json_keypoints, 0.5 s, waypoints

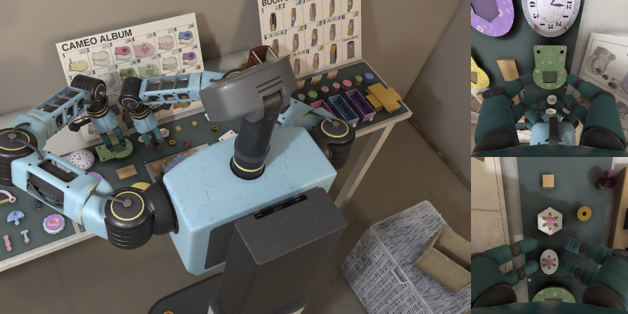R 512 26 6, 0 -22 -97, -100 0 0, 31, tips 19 -23 109, 19 24 109, -19 23 109, -19 -23 109. L 505 144 69, 0 -21 -98, 100 0 0, 48, tips 19 32 131, 19 -32 131, -19 -32 131, -19 32 131. Base. Camera -371 351 1204, 48 -36 -80, -46 -88 12
{"right": {"points": [512.4, 52.9, 123.4, 537.7, 26.0, 6.4, 486.9, 25.9, 6.5], "thumb": [18.5, -23.2, 108.7], "index": [18.6, 23.9, 108.8], "middle": [-18.6, 23.5, 109.3], "ring": [-18.6, -23.5, 109.0]}, "left": {"points": [505.1, 169.6, 186.5, 539.0, 144.6, 69.1, 470.9, 144.4, 69.3], "thumb": [18.6, 32.3, 131.0], "index": [18.6, -32.0, 131.2], "middle": [-18.6, -31.9, 130.7], "ring": [-18.6, 32.0, 130.7]}, "base": [0.0, 0.0, 0.000]}

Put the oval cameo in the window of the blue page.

{"right": {"points": [512.2, 52.8, 122.5, 529.1, 26.0, 5.5, 495.1, 26.0, 5.6], "thumb": [18.5, -14.0, 108.7], "index": [18.6, 15.2, 108.8], "middle": [-18.6, 14.7, 109.3], "ring": [-18.6, -14.7, 108.9]}, "left": {"points": [505.1, 169.7, 186.5, 539.2, 144.6, 69.1, 470.6, 144.4, 69.3], "thumb": [18.6, 32.5, 131.0], "index": [18.6, -31.6, 130.4], "middle": [-18.6, -31.8, 130.5], "ring": [-18.6, 31.6, 130.5]}, "base": [-0.1, 0.0, 0.000]}
